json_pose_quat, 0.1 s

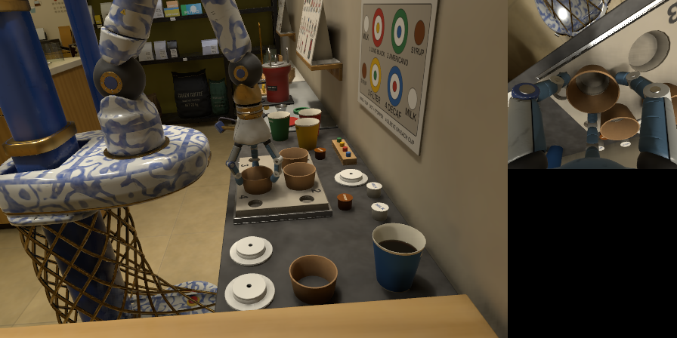R 349 -40 75, 0 0 -100, 87 50 0, 77, tips 0 -45 147, 40 23 147, -41 24 147. Base. Camera 369 -808 453, -3 90 -43, 100 -1 -9
{"arm": {"position": [0.349, -0.040, 0.075], "rotation": [0.001, 0.500, 0.866, 0.001], "gripper": 0.077, "thumb": [0.000, -0.045, 0.147], "index": [0.040, 0.023, 0.147], "middle": [-0.041, 0.024, 0.147]}, "base": [0.000, 0.000, 0.000]}

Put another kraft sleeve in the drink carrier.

{"arm": {"position": [0.349, -0.040, 0.080], "gripper": 0.087, "thumb": [0.000, -0.052, 0.147], "index": [0.046, 0.026, 0.147], "middle": [-0.046, 0.027, 0.147]}}
